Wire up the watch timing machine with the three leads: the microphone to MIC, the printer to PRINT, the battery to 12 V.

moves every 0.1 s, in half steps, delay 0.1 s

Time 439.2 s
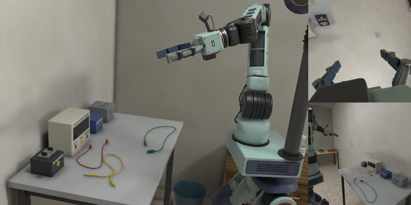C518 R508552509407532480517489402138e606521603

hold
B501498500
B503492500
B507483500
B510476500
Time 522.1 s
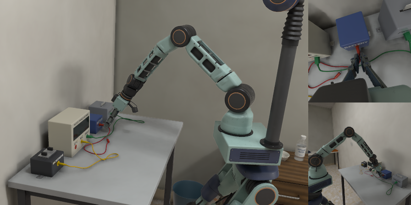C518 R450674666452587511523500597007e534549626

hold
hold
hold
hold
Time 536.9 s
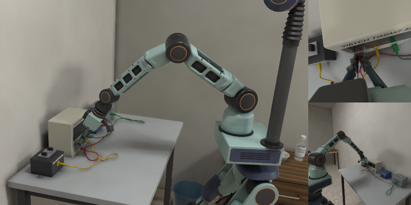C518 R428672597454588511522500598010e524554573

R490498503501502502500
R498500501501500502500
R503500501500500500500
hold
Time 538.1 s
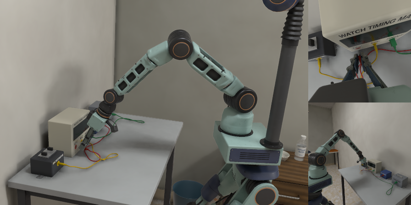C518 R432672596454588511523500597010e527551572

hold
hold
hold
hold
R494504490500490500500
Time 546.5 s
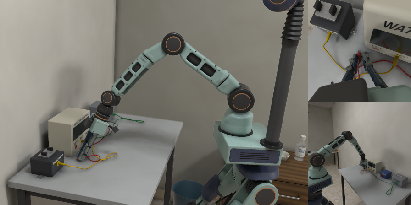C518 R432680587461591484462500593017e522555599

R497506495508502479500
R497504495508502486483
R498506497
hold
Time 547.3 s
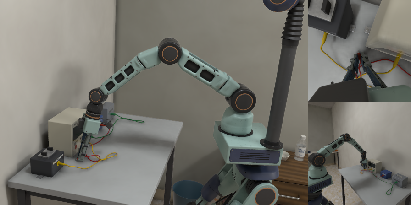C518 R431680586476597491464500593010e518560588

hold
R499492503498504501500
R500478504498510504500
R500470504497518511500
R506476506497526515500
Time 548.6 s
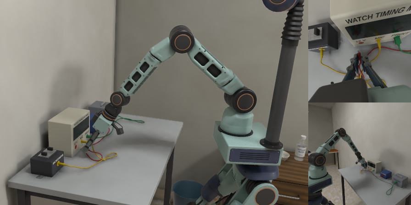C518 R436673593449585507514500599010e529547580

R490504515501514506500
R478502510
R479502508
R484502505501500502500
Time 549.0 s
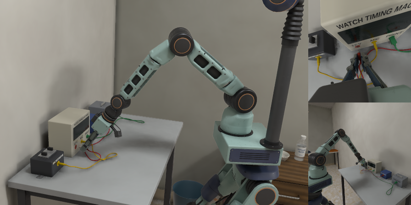C518 R433674596446583513522500597010e528548576

R489500502
R491500501
hold
R498500501
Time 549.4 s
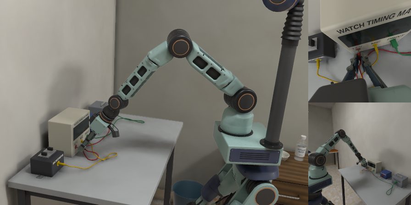C518 R431674596445583513522500597010e527550576

hold
hold
R500498500
R500496500
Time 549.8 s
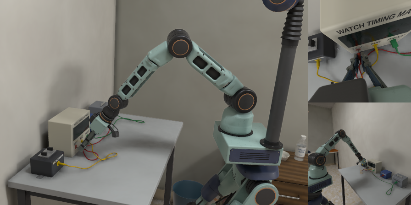C518 R431674597445583513522500597010e527550576

hold
hold
hold
R494500501
R490500503
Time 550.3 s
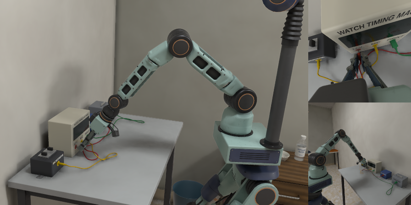C518 R431673597445583513522500597010e527550576

R492500502
R494500501
R494500501
hold
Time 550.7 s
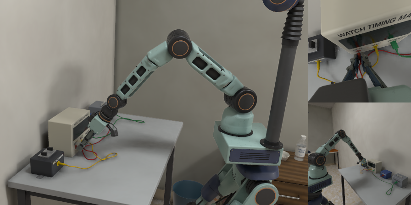C518 R430674597446583513522500597010e526551576

hold
R490498503
R486498504499500503500
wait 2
R484496505502500503500
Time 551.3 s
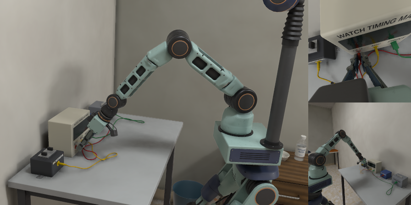C518 R429674597446583512522500597010e526551577

R481496504
R478496506501500506500
R475496508
R470494508501500506500
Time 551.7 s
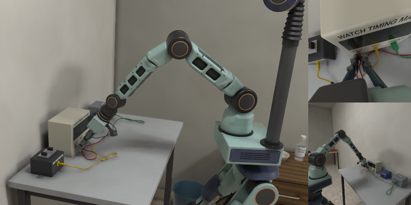C518 R429674597446583513522500597010e526551576

R470492508502502508500
R468492509
R466492509
R464492510
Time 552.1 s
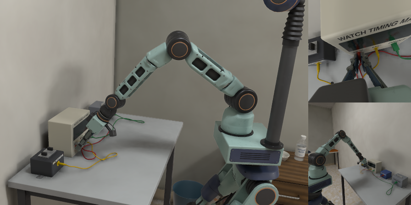C518 R428674597445583513523500597010e525552576

hold
hold
R476494507501500506500
R489498504500500504500
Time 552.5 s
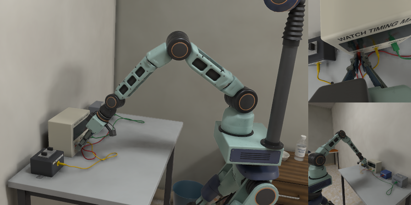C518 R428674597446583513523500597010e525552575

R497498502501500502500
R502500499500500500500
hold
R503500501
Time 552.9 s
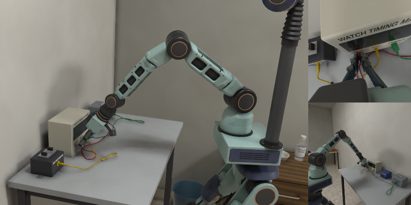C518 R428674597446583513522500597010e525552576

hold
hold
R500500500500500500522
R498500501
hold
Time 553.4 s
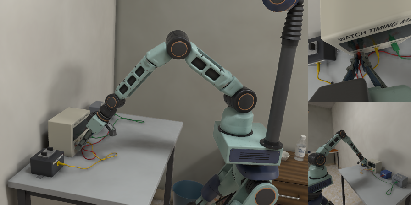C518 R428674597446583513522500597010e525552576

R500496500
R510478497
R525458495
R545440490
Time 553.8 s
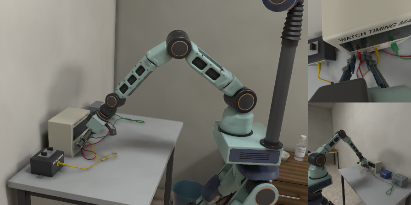C518 R429672597446583513522500597032e527550576

R562430487
R571434483
R571442483
R564456486
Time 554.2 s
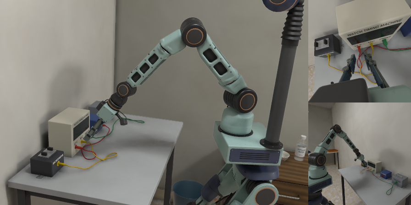C518 R441657594445583513522500598032e540537573

R554468489
R540480493
R525486495
R512494497
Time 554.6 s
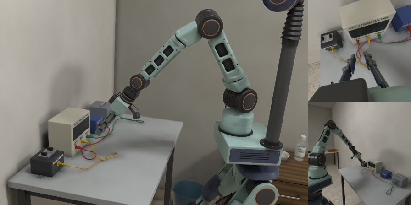C518 R453649592445583513522500598032e553529571

hold
hold
R500500500
hold
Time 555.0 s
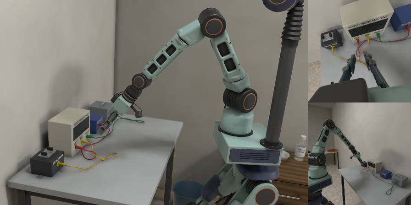C518 R455649591446583513522500597032e554529570

hold
hold
hold
hold
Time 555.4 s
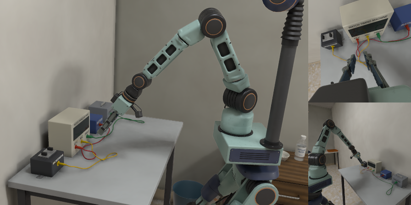C518 R455649591446583513522500597032e554529570

hold
hold
hold
hold
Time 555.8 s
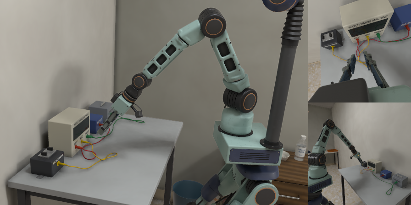C518 R455649591446583513522500597032e554529570

done
